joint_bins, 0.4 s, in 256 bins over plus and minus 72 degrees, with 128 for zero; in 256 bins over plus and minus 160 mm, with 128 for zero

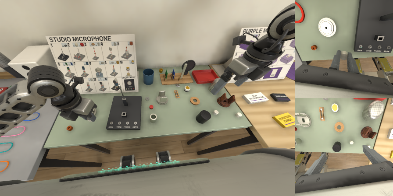R joints -15 113 11 125 -74 73 -157, 330 -339 192, 0 0 -100, 26 -97 0, 110. L joints 34 53 -43 136 66 -110 48, 301 212 98, 0 1 -100, -30 -95 -1, 20. Torso joints 374. Base. Head -6 55. Camera 112 -7 476, 57 -6 -82, -10 -99 0

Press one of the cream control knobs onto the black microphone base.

128 128 128 128 128 128 128 255 147 113 92 121 120 138 164 0 129 128 128 128 128 128
